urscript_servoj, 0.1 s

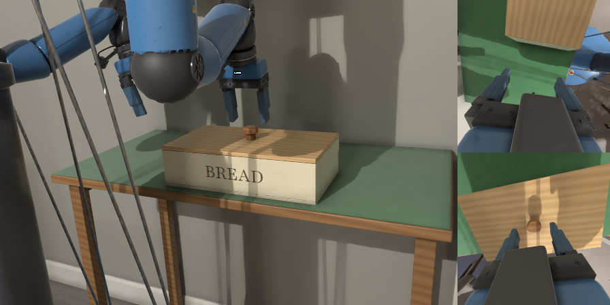R joints -7 -9 118 -1 -97 7, 415 -180 910, 20 0 -98, 0 -100 0, 65. L joints -15 -4 116 12 -100 -73, 418 78 929, 14 -25 -96, -99 0 -15, 94. Torso joints 760. Base. Camera -455 -566 1124, 85 43 -30, 44 -90 -6
servoj([-0.1232, -0.1600, 2.0637, -0.0249, -1.6988, 0.1141]) # right
rq_move(79) # right
servoj([-0.2644, -0.0785, 2.0308, 0.2042, -1.7417, -1.2715]) # left
rq_move(0) # left
set_torso([0.760])
set_base([0.000, 0.000, 0.0000])

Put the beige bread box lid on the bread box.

servoj([-0.1329, -0.1812, 2.2172, -0.0267, -1.8403, 0.1199]) # right
rq_move(38) # right
servoj([-0.2646, -0.0780, 2.0308, 0.2044, -1.7427, -1.2712]) # left
set_base([0.000, 0.000, -0.0001])
